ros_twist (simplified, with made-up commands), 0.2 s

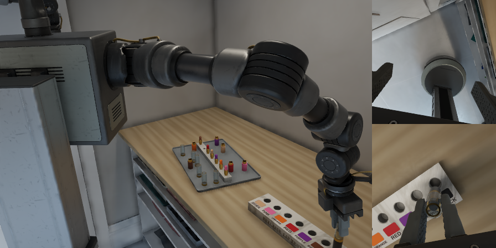R -56 -758 120, 4 -16 -99, -97 -25 0, 21. L 578 257 435, 0 0 -100, 0 -100 0, 110. Camera -712 -467 675, 92 12 -38, 11 -99 -5

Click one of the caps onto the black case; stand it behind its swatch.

right_twist: {linear: {x: 0.003, y: -0.031, z: -0.012}, angular: {x: 0.00, y: 0.00, z: 0.00}}
right_gripper: {position: 0.000}
left_twist: {linear: {x: 0.000, y: 0.000, z: 0.000}, angular: {x: 0.00, y: 0.00, z: 0.00}}
left_gripper: {position: 0.110}
